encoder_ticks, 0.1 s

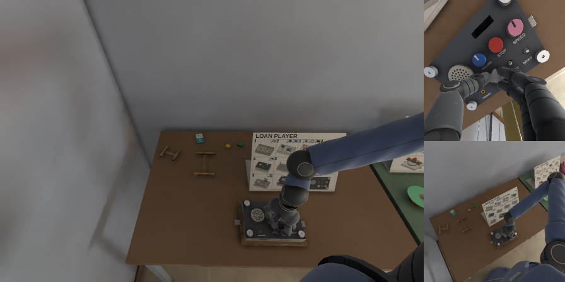R joints 78 64 -124 134 -58 -34 -61, 376 -345 80, 0 0 -100, -85 -53 0, 12, tips 0 -19 176, 15 15 177, -15 17 177. Torso joints 908. Base. Camera 132 -27 923, 66 -15 -74, -23 -97 0
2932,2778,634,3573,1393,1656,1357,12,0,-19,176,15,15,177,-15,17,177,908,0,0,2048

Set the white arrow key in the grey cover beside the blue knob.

2933,2781,634,3576,1391,1656,1357,0,0,-6,171,15,6,173,-15,7,174,908,0,0,2048
